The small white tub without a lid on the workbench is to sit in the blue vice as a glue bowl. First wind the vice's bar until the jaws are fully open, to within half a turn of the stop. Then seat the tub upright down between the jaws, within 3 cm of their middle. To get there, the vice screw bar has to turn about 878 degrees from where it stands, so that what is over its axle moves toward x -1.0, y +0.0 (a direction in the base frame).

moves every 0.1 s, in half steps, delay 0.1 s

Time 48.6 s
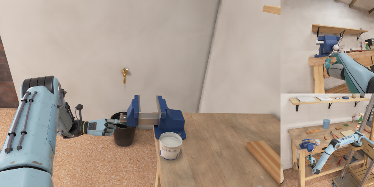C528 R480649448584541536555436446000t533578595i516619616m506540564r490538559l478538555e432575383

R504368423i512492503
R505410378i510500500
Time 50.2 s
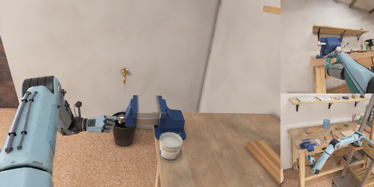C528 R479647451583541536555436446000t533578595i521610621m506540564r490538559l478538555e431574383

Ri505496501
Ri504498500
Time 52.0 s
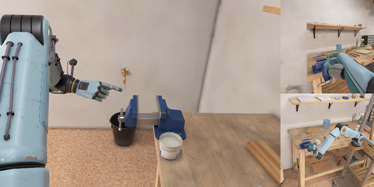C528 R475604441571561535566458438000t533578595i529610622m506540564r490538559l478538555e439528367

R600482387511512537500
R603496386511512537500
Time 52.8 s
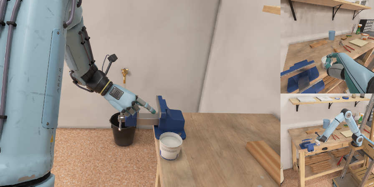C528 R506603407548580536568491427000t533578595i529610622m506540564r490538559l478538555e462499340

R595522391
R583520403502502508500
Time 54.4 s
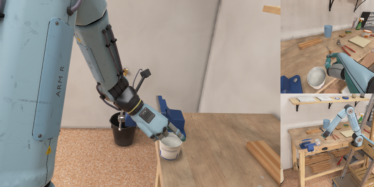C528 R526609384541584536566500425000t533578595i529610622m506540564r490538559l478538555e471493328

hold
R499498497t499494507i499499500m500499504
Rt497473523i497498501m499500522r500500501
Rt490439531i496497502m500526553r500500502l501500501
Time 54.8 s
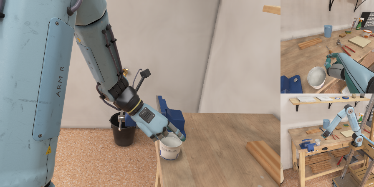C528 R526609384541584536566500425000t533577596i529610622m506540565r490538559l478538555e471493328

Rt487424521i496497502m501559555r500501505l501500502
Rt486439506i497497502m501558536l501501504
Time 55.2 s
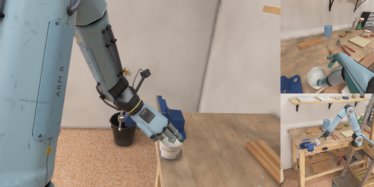C528 R526609384541584536566500425079t520503626i524607624m506588626r490538563l479538557e471493328

Rr500501501
Rr500501501
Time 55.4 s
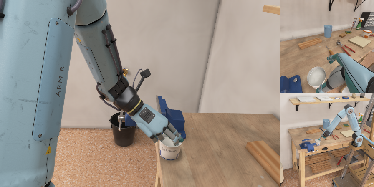C528 R526609384541584536566500425096t516490624i523605625m506600626r490539564l479539559e471493328

R500502500r500501501
R507518509r500501501l500500501
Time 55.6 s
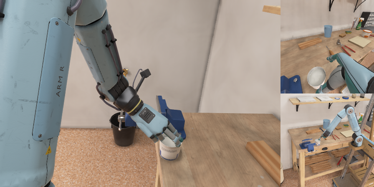C528 R526609384541584536566500425096t516488623i523604625m506606626r490539564l479539559e471493328

R514538520r500501501
R521552527
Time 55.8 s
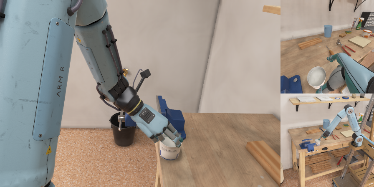C528 R527610384541584536566500425096t516488623i523604625m506606626r490540565l479539559e471493329

R523560528t499506501i500498500m500498499r500500501
R523556523t499509501i500495500m500495499
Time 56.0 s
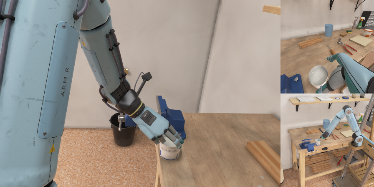C528 R528614386541584536566500425096t516488623i523604625m506606626r490540566l479539560e472495333

R521548519t500512501i500492500m500492500e509536547
R517538515t500511500i501493499m500490500
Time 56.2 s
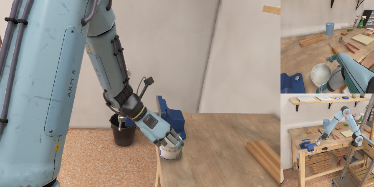C528 R530618389541584536566500425093t515493624i523599626m506604625r490540566l479539560e474499338

R512528512500500500500t500505500m500489500
R508516507t500505500i500504499m500489500
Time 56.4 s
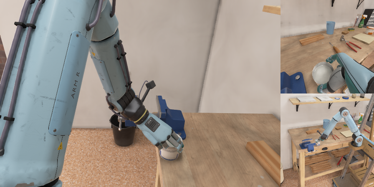C528 R532623390541584536566500425078t515502624i524594626m506596625r490540566l479539560e475502342

Rt500501500m500495500
Rt500506500i500497500m500499500
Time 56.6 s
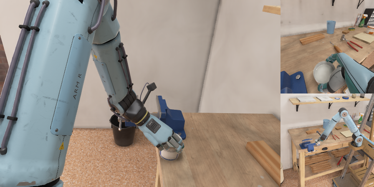C528 R533624391541584536566500425076t515502624i524595625m506592625r490540566l479539560e475503343

Rt500513500i500491500m500496500r500500498l500501498
Rt501519500i500488501m500493500r500500497l501500497
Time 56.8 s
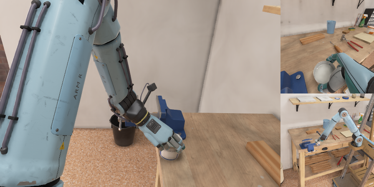C528 R533624391541584536566500425075t515503624i524594625m506592625r490540566l479539560e475503343

Rt501520500m500491500l501501497
Rt501520500i499490501m500490500r500500497l501501497
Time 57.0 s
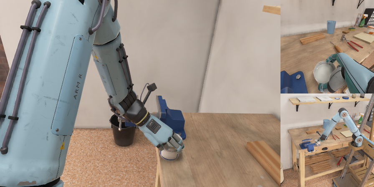C528 R533624391541584536566500425073t515504624i524593625m506592625r490540564l479539558e475503343

Rt501520499m500490499r500500497
Rr500500497l500500498
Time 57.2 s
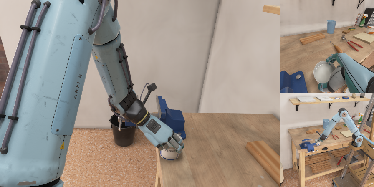C528 R533624391541584536566500425073t515505624i524593625m506591625r490540563l479540557e475503343

Rr500500497l500500498
R501492498
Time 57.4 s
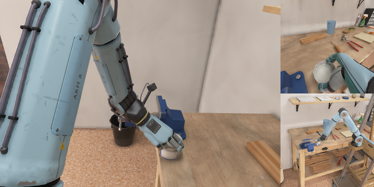C528 R533624391541584536566500425072t515505624i524593625m506591625r490540561l479540555e475503343

R499482497r500501497l500501498
R499464497
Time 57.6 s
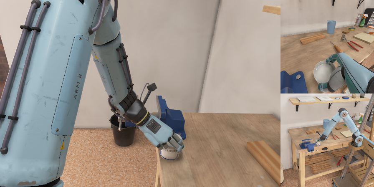C528 R533624391541584536566500425072t515505624i524593625m506591625r490540559l479540554e475503343

R498448499
R499436502r499501499l500501498
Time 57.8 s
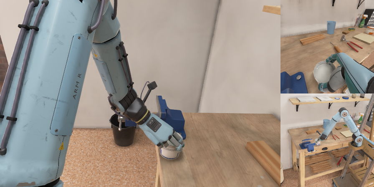C528 R533622391541584536566500425072t515505624i524593625m506591625r490541558l479541553e475502342

R498432503
R498436508
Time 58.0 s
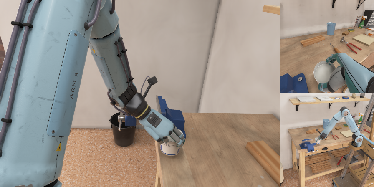C528 R533617391541584536566500425072t515505624i524593625m506591625r490541557l478541552e474500339

R497446510r500501499
R496464507
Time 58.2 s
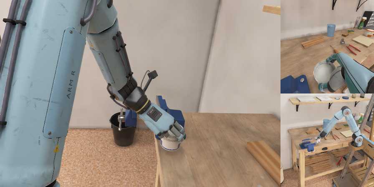C528 R533612392541584536566500425072t515505624i524593625m506591625r490542557l478542551e474498336

hold
hold
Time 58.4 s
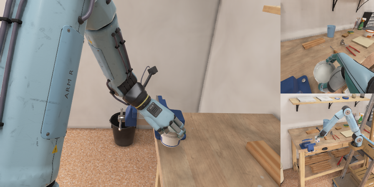C528 R532609393541584536566500425072t515505624i524593625m506591625r490542556l478542551e473496333

hold
hold
R497468505500504500500
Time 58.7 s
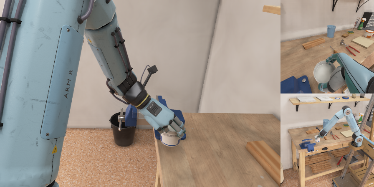C528 R532609393541584536566500425072t515505624i524593625m506591625r490542556l478542551e473496333

R492438514500510500500
R484410527500518500500
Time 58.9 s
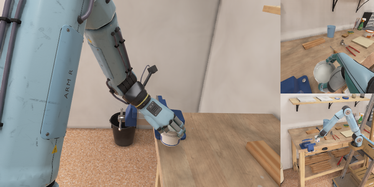C528 R532608393541584536566500425072t515505624i524593625m506591625r490542556l478542551e473496333

R476398540500522500500
R469400556500528500500
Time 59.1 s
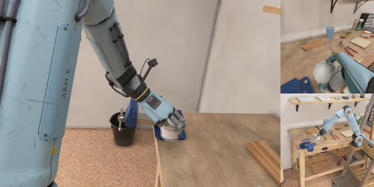C528 R531600396543584534562500421072t514505624i524593625m506591625r490542556l478542551e472495331

R461408570500530500500
R451432587500530500500
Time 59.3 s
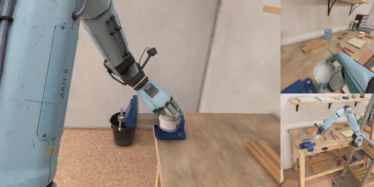C528 R530594399545584531557500418072t514505624i524593625m506591625r490542556l478542551e471495331

R446452598500530500500
R444474606500528500500
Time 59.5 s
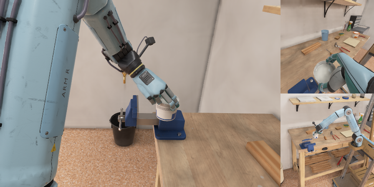C528 R527588405547584527550500413072t514505624i524593625m506591625r490542556l478542551e471497335

R444488606500526500500
R446504598501518498500
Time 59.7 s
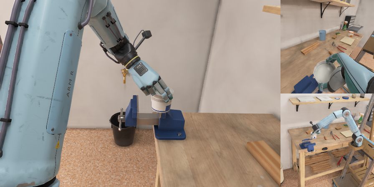C528 R522585413549584523543500410072t514505624i524593625m506591625r490542556l478542551e470501342

R452516585503512499500
R463526566
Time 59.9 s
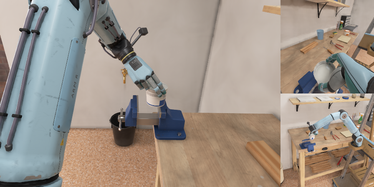C528 R517585423551584519536499407072t515505624i524593625m506591625r490542556l478542551e469510353

R474528547
R485522526500500500500
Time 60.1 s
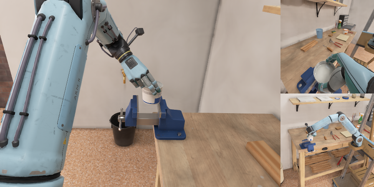C528 R515587428551584519535500406072t514505624i524593625m506591625r490542556l478542551e468512355

hold
R496502502
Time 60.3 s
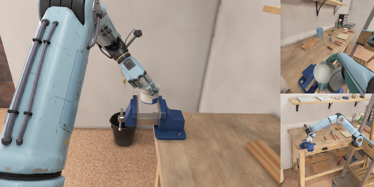C528 R513590431551584519534500406072t514505624i524593625m506591625r490542556l478542551e468515358

hold
hold
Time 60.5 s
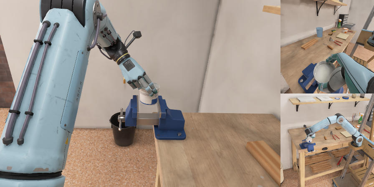C528 R513590431551584519534500406072t514505624i524593625m506591625r490542556l478542551e468516359

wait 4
R500494496
hold
hold
R499504497t503520499r500501500
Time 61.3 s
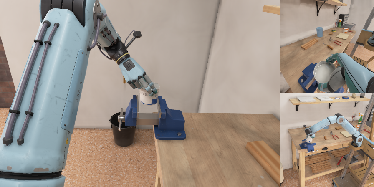C528 R513590431551584519535500406072t514505624i524593625m506591625r490542556l478542551e468516359

R497512498
R497528498
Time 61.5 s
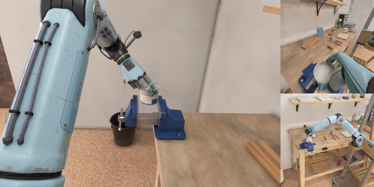C528 R513591431551584519535500406072t515505624i524593625m506591625r490543556l478542551e468516359

R497538498
R499548497
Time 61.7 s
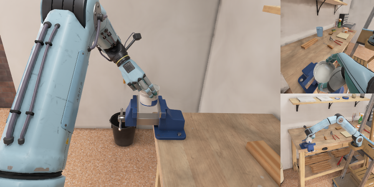C528 R513593432551584519535500406072t516505624i524593625m506591625r490543556l478542551e468516359

R499550497
R499548497
